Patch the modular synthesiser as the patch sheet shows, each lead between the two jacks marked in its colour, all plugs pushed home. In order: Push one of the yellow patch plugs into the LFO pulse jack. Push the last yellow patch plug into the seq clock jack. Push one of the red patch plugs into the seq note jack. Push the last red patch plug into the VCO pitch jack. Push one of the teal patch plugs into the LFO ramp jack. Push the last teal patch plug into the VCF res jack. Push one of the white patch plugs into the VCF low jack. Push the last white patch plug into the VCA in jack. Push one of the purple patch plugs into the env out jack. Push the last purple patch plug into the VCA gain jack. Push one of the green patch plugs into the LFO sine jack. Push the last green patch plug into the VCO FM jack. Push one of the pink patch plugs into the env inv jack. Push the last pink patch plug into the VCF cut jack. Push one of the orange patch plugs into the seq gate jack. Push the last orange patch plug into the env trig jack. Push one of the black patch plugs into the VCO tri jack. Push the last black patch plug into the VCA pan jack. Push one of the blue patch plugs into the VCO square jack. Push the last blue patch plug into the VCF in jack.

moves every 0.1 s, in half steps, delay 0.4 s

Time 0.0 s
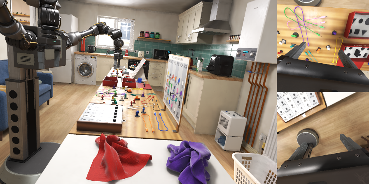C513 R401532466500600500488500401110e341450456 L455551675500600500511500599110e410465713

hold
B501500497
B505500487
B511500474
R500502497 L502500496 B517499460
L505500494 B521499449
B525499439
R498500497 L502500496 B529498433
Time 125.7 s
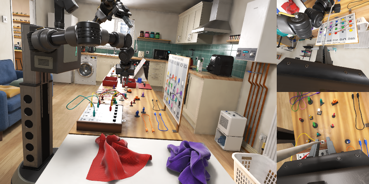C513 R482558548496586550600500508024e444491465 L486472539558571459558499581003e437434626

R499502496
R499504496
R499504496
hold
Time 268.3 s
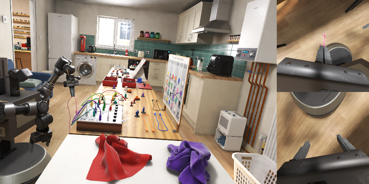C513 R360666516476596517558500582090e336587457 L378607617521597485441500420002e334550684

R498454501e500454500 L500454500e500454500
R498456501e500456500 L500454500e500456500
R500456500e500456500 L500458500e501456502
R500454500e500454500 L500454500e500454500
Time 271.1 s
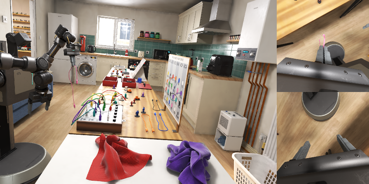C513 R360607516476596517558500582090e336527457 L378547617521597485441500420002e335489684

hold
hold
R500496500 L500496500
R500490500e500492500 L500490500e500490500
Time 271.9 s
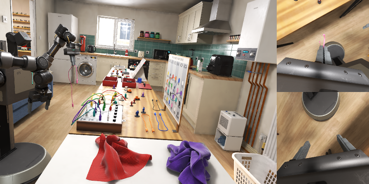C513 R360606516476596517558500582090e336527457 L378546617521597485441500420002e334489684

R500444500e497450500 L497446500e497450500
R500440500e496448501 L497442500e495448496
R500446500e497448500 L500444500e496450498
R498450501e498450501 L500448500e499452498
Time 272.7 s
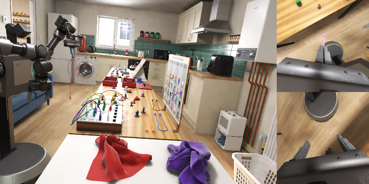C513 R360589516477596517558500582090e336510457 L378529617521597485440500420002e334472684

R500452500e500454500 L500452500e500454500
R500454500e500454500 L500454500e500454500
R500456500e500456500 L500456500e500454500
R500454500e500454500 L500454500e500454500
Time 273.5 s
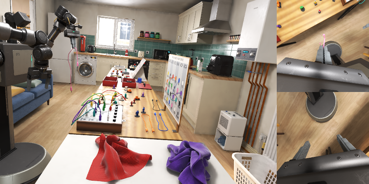C513 R360572516476596517558500582090e336494457 L378513617521597485441500420002e334457684

R500456500e500456500 L500456500e501456502
R500456500e500456500 L500456500e500454500
R500454500e500454500 L500454500e500454500
R500454500e500454500 L500454500e500454500
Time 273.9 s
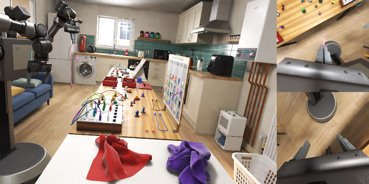C513 R360562516476596517558500582090e336483457 L378502617521597485441500420002e334446684

R500456500e500454500 L500454500e501454502
R500452500e500452500 L500452500e500452500
R500452500e500452500 L500452500e500452500
R498452501e500454500 L500454500e500454500
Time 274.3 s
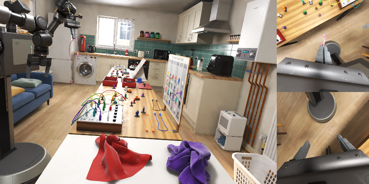C513 R360553516476596517558500582090e336475457 L378494617521597485441500420002e334437684

R498454501e500454500 L500454500e500454500
R500456500e500456500 L500456500e501454502
R500462500e502458499 L498462501e502456503
R500470500e503466498 L498470501e506464505
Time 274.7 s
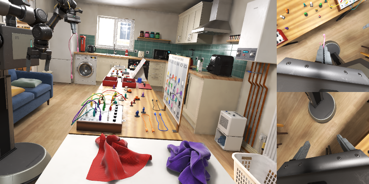C513 R360544516476596517558500582090e336466457 L378485617521597485441500420002e334428684

R500480500e502476499 L500480500e505476504
L500488500
L500496500
hold
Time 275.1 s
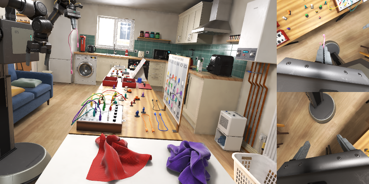C513 R360537516476596517558500582090e336459457 L378478617521597485441500420002e334422684

hold
hold
hold
hold
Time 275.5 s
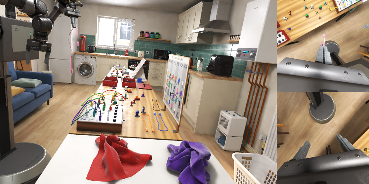C513 R360536516476596517558500582090e336456457 L378476617521597485441500420002e335419684

B500500497
B500500485
B500500467
R498498497 L499498496500502500500 B500500449
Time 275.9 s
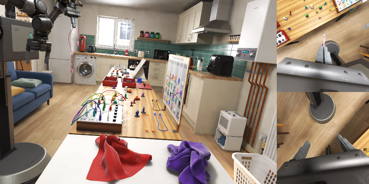C513 R360536516476596517558500582090e336456457 L378476617521597485441500420002e335419684

L498498491 B500500438
B500500433
R498500497 B500500434
B500500440
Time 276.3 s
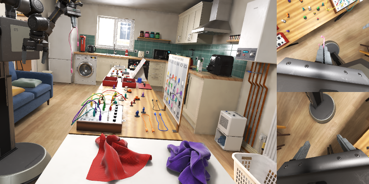C513 R356536511477596518562500578090e331456455 L379476611520597483436500423002e338419682

B500500452
R501498504 B500500468
hold
R504500505 L502500506 B508500499
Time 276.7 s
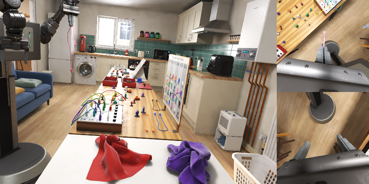C513 R337536493482596522577500563090e299456444 L381476586516597480421500439002e358419663

B521500502
L507502502 B536500501
R511504494 B548500501
B557500501
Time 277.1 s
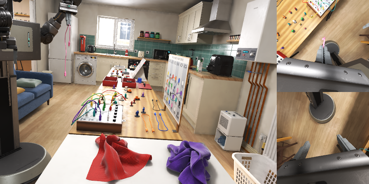C513 R332535490483596523581500559090e291456442 L381476580515597479417500443002e363419658

B563500500
B564500500
B562500500
B556500501
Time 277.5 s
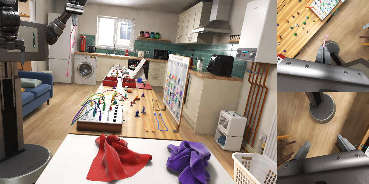C513 R350536483483596523581500559090e309456435 L399476573515597478418500443002e379419651

B546500500
B534500500
B520500500
hold
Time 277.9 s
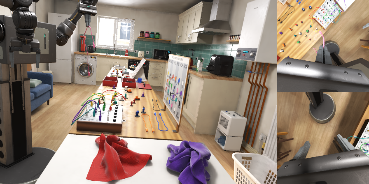C513 R373536472483596523581500559090e332456425 L422476563515597479418500443002e402419641

B501500500
B501500500
B503500500
B504500500
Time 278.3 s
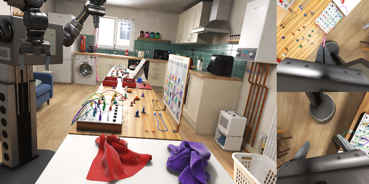C513 R383536468482596523581500559090e341456421 L432477559514597479418500443002e411419637

B505500500
B506500500
B507500500
B508500500
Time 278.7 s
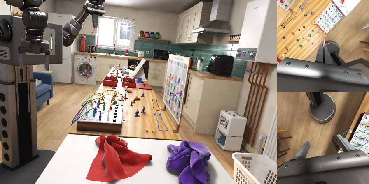C513 R383536468483596523581500559090e341456420 L431476559515597478418500443002e412419637

B509500500
B509500500
B510500500
B510500500
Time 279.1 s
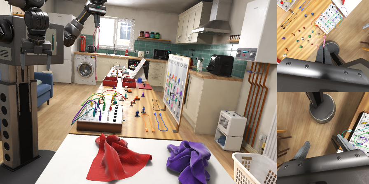C513 R385535467483596523581500559090e344456419 L434476558515596478418500443002e414419635

B511500500
B511500500
B511500500
B511500500
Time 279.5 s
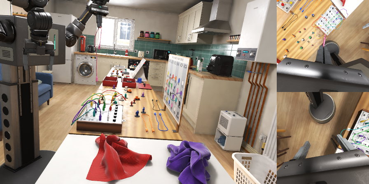C513 R389536465483596523581500559090e348456418 L438476556515597479418500443002e418419634

B512500500
B512500500
B511500500
B510500500
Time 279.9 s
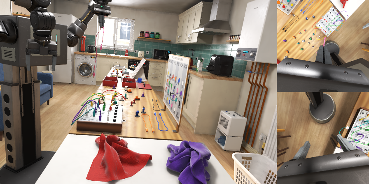C513 R393536464483596523581500559090e352456416 L442476554515597479418500443002e422419632

B510500500
B509500500
B509500500
B508500500
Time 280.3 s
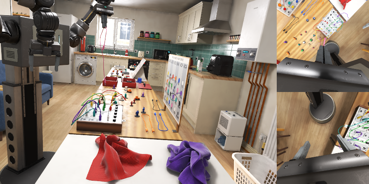C513 R397536462483596523581500559090e356456414 L446476552515597479418500443002e426419630

B507500500
B506500500
B506500500
B505500500
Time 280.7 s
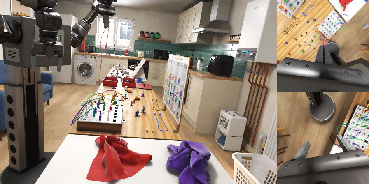C513 R401536460483596523581500559090e360456412 L450476551515597478418500443002e430419629

B503500500
B502500500
hold
hold
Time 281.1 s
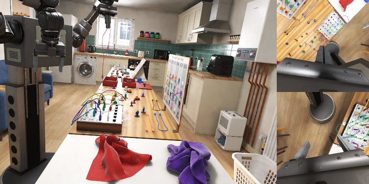C513 R403536459483596523581500559090e362456411 L452476550515597478418500443002e432419628

hold
B501500500
hold
B502500500
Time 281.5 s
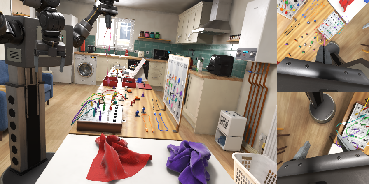C513 R403536459483596523581500559090e362456411 L452476550515597478418500443002e433419627

hold
B503500500
hold
B503500500
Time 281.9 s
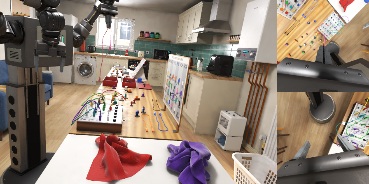C513 R404536459483596523581500559090e363456411 L453476549515597478418500443002e433419627

B503500500
B504500500
B504500500
B505500501
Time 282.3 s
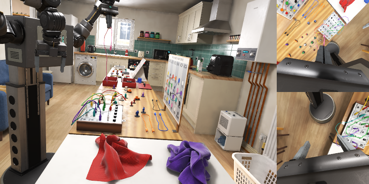C513 R405536458483596523581500559090e363456411 L453476549515597478418500443002e434419627

B505500501
B505500500
B505500500
B505500500
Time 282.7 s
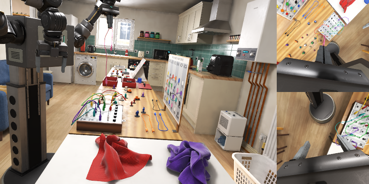C513 R406536458483596523581500559090e365456410 L455476548515597478418500443002e435419626

B505500500
B505500500
B506500500
B506500500
